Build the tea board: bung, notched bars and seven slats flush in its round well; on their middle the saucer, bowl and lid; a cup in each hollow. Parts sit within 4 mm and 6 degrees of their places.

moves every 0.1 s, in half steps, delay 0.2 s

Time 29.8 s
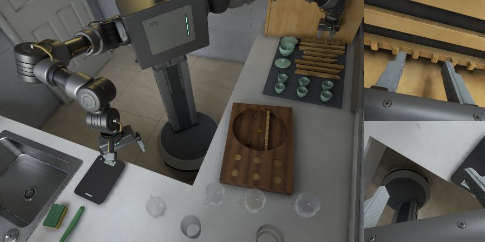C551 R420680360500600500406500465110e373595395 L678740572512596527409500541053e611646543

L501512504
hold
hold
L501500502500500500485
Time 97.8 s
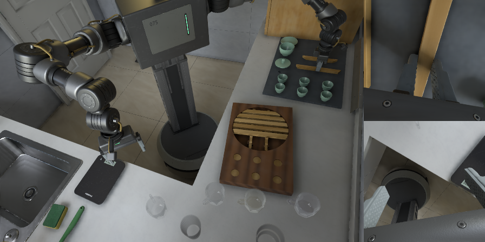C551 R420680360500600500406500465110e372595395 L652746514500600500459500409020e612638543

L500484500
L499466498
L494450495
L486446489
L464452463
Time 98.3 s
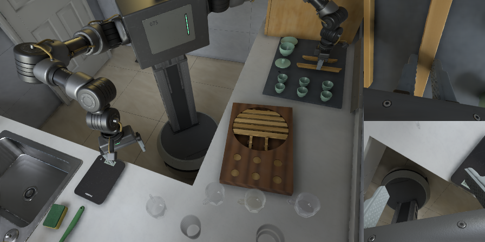C551 R420680360500600500406500465110e372595395 L652741514500600500459500409020e612636546

L438464433501498502500
L417478410501496502500
L406488401500496500500
L402494396500496500500e511496447
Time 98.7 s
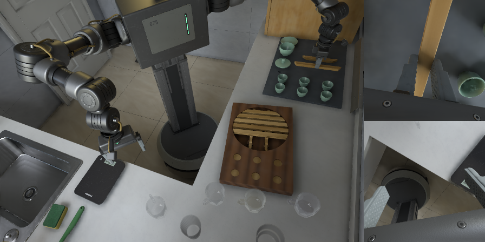C551 R420680360500600500406500465110e372595395 L639733500500600500461500408020e612634547

L402496398500496500500e512498430
L402496396501494502500e510498416
L401498398e505502413
L402496396499496502500e502502401
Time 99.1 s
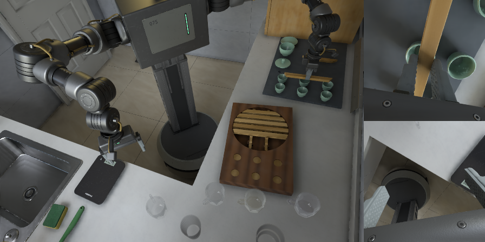C551 R420680360500600500406500465110e372595395 L619732479500600500464501407020e614634534

L402496396500496500500e496502395
L402496398500496500500e489500386
L402496398500496500500e481504380
L400494396500496500500
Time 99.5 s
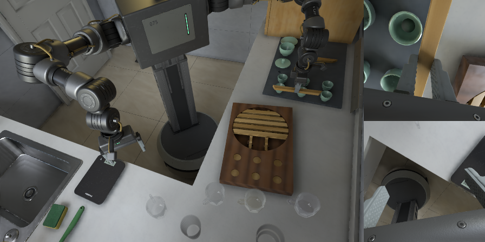C551 R420680360500600500406500465110e372595395 L602732460500600500466500406020e613634512

L400494396500494500500
L402496398
L402496398499496502500
L402496396498496501500
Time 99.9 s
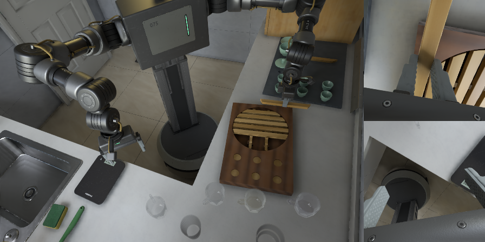C551 R420680360500600500406500465110e372595395 L582731439501600501470501405020e606636488

L404496397498496501500
L405500399500496500500e417502391
L409504404500496500500
L422514421500496500500
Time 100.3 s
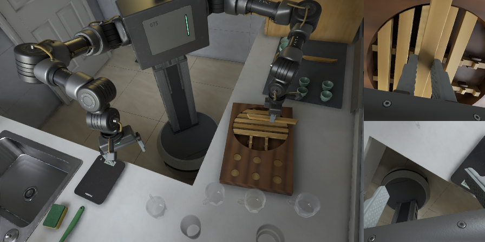C551 R420680360500600500406500465110e372595395 L563730418500600500472500404020e592637465

L440526441
L466534464498498501500
L489538484
L499536498
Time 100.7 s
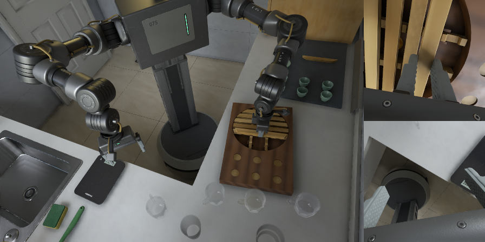C551 R420680360500600500406500465110e372595395 L550735405500600501474501403020e578641452

L500530500
L501524502
L501518502
L500510500
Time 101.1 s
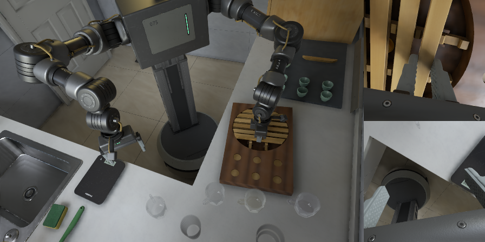C551 R420680360500600500406500465110e372595395 L550741404500600500474500403020e577645451

hold
hold
L500504500500500500510
hold
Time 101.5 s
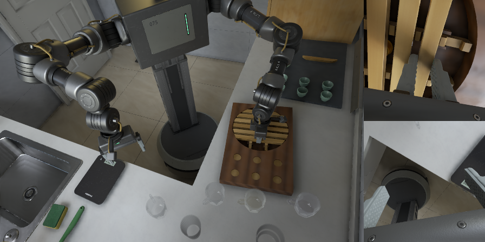C551 R420680360500600500406500465110e372595395 L550742404500600500474500403020e577646451

hold
hold
hold
L501500504500500500492
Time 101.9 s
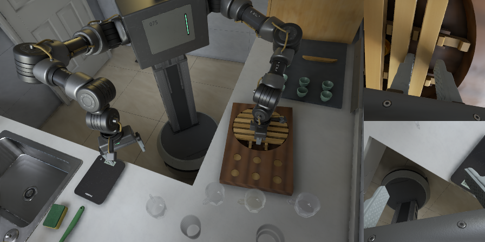C551 R420680360500600500406500465110e372595395 L550743404500600500474500403030e576646451

L501492504
L501478502
L502460499
L500446500
L512442513
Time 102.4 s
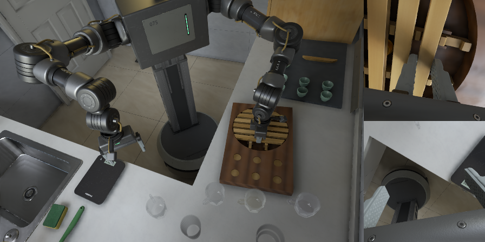C551 R420680360500600500406500465110e372595395 L550739404500600500474500403022e578644452

L532452536
L556466562500502500509
L576478586500504500500e580476578
L586488599500504500500e581480590
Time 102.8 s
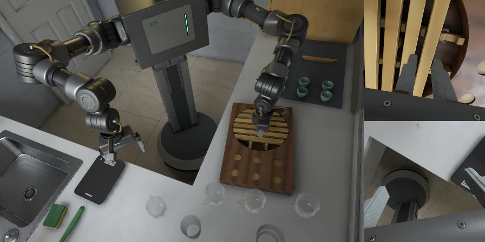C551 R420680360500600500406500465110e372595395 L554730409500600500474500403022e586638458

L590496606502504499500
L590498605
L590500605500504500500
L589498603500504500500
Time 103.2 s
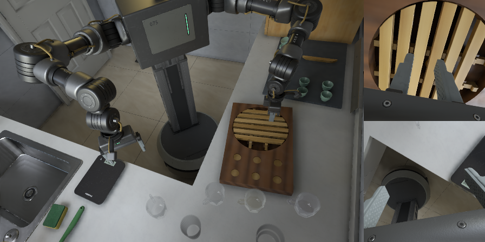C551 R420680360500600500406500465110e372595395 L573728432500600500471500404031e602635479

L590498605500504500500
L590500605502504499500
L590498605e528486621
L589498603500504500500
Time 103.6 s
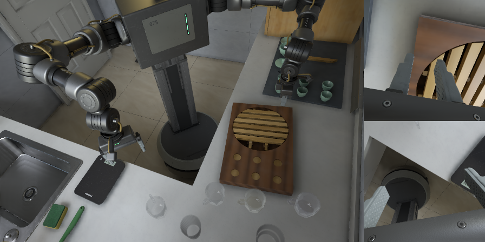C551 R420680360500600500406500465110e372595395 L589727450500600499469500405031e612634504

L589498603500504500500
L592500604500504500500
L592498604500504500500
L590498605
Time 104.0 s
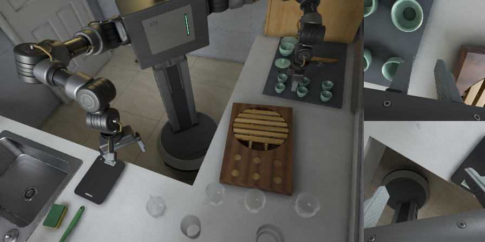C551 R420680360500600500406500465110e372595395 L607727471500600500466500406031e614633529

L590498605502504499500
L589498603502504499500
L592498604
L590500605499504498500
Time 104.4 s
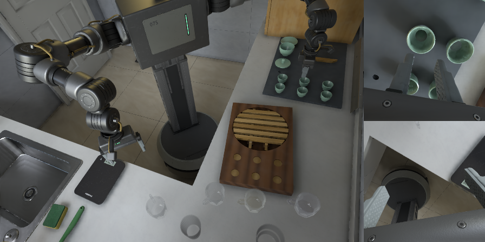C551 R420680360500600500406500465110e372595395 L625727492500600500464500407031e611633548

L590500605499504498500
L588498599500504500500
L588498597502504499500
L576498586
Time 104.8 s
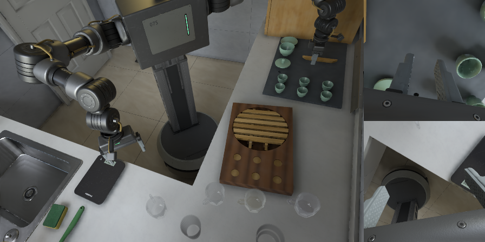C551 R420680360500600500406500465110e372595395 L644727514500600500462499408031e609633557

L563498571499504498500
L547498551
L529500533
L516500518
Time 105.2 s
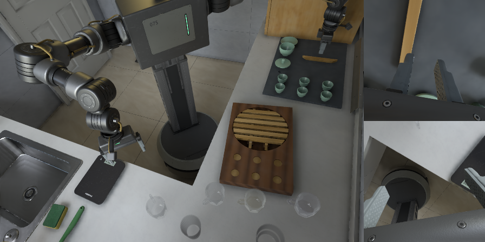C551 R420680360500600500406500465110e372595395 L658726531500600499459499409031e609633557

hold
L502500501502500499500
hold
hold
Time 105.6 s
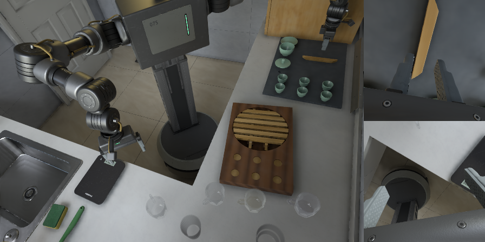C551 R420680360500600500406500465110e372595395 L661726534500600500459500409031e609633556

L498512501
L498528501
L498552501
L499570498
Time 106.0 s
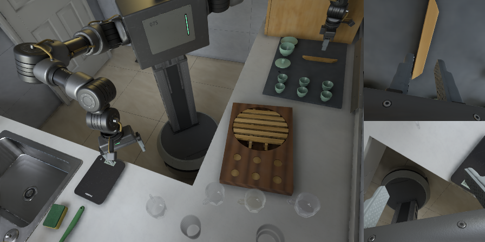C551 R420680360500600500406500465110e372595395 L661728534500600500459500409031e609634555

L500572500
L500560500
L500542500
L498528501
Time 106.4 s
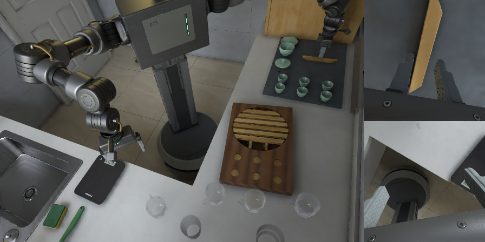C551 R420680360500600500406500465110e372595395 L661741534500600500459500409031e611637549

L498514501
hold
hold
L500498500500500500486
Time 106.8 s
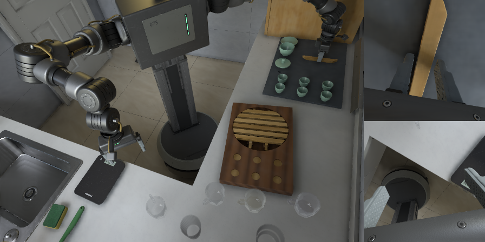C551 R420680360500600500406500465110e372595395 L661746534500600500459500409031e611639547

hold
hold
hold
hold
hold
